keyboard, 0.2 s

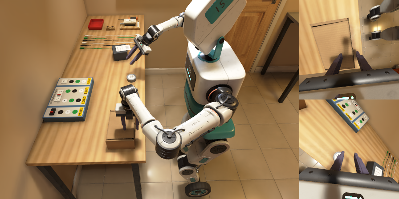R -137 823 1149, -61 79 -2, -50 -37 79, 40. L -104 889 642, -2 100 0, 100 2 2, 56. Base. Camera 990, 0 73 69, 100 1 0

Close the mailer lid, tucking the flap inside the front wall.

R> d4 f4 w52 i6 q9 j3 L> f6 l1
